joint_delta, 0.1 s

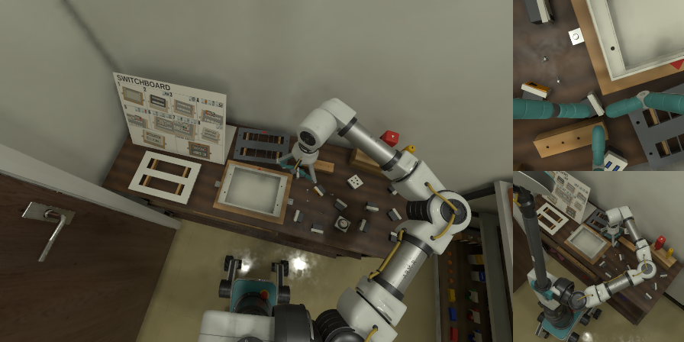R joints 117 41 -90 94 -81 97 -159, 587 -125 77, -1 0 -100, 84 54 0, 21, tips 0 -17 168, 14 8 167, -15 8 168. Torso joints 157. Base. Camera 272 -3 862, 36 4 -93, 9 -100 0

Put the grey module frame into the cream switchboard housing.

R500428497416495495581501t500500500i500500500m500499500 B500500500
